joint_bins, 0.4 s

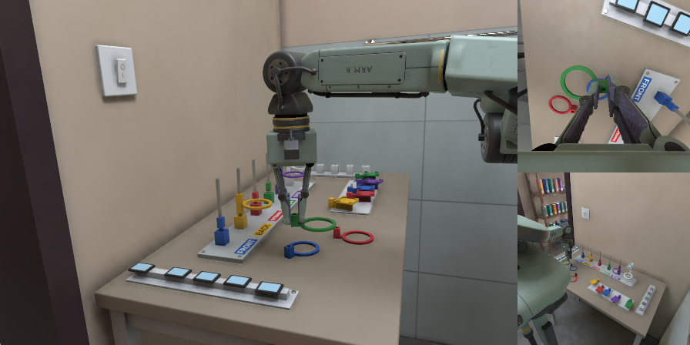R joints -94 110 84 102 69 92 -119, 598 313 95, 0 1 -100, 94 34 0, 13. Torso joints 610. Base. Camera 364 935 324, 42 -88 -22, -90 -42 -5

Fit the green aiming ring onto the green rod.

164 137 121 124 118 135 109 0 128 128 128 128
